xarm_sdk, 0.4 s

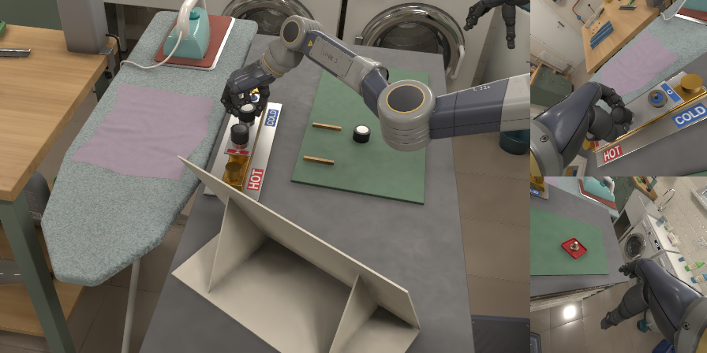R 468 -159 200, 0 0 -100, 100 0 0, 96, tips 15 -12 123, 21 106 124, 4 106 125, -13 107 122, -28 104 102. L 700 409 108, -1 0 -100, -78 -63 1, 30, tips 16 -23 124, 24 -67 125, 6 -68 125, -10 -43 56, -22 -42 51. Base. Camera -121 1122 893, 54 -51 -67, -67 -74 3
right.set_servo_cartesian([467.9, -158.6, 200.1, -179.8, 0.1, 90.0])
right.set_gripper_position(850)
right.move_thumb(15.0, -12.0, 123.1)
right.move_index(21.1, 105.6, 124.2)
right.move_middle(4.0, 106.3, 125.3)
right.move_ring(-12.5, 106.7, 121.6)
right.move_little(-28.1, 104.4, 102.2)
left.set_servo_cartesian([699.7, 408.9, 107.8, 179.6, 0.2, -51.3])
left.set_gripper_position(264)
left.move_thumb(15.6, -22.7, 124.0)
left.move_index(24.4, -67.2, 124.9)
left.move_middle(5.7, -67.8, 125.0)
left.move_ring(-10.0, -42.8, 55.9)
left.move_little(-21.7, -41.5, 51.1)
base.move(0.0, 0.0, 0.0)

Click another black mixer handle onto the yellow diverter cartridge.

right.set_servo_cartesian([467.1, -158.9, 200.5, -179.9, 0.0, 90.0])
left.set_servo_cartesian([700.4, 408.9, 111.2, 180.1, 0.1, -51.5])
left.set_gripper_position(279)
left.move_thumb(15.7, -20.9, 124.0)
left.move_index(24.5, -69.1, 125.1)
left.move_middle(5.8, -69.6, 125.3)
left.move_ring(-10.2, -43.1, 55.6)
left.move_little(-21.2, -41.3, 51.3)
